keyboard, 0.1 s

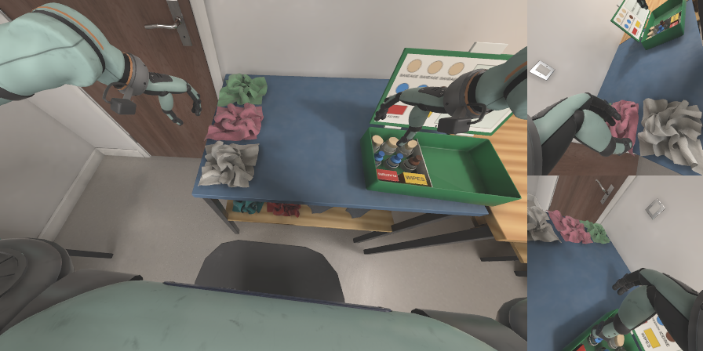R 269 290 266, 0 100 0, -26 0 97, 64, tips 13 1 105, 18 77 106, 3 77 105. L -184 300 320, 0 100 0, -70 0 -72, 33, tips 13 -17 104, 18 -62 105, 3 -62 105. Base. Head 6 54. Camera 1340, -1 88 47, 100 1 0

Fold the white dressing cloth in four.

R> a22 f7 s1 q1 x8 thumb 0 1 0 middle 0 -1 0 L> a3 f8 s5 e1
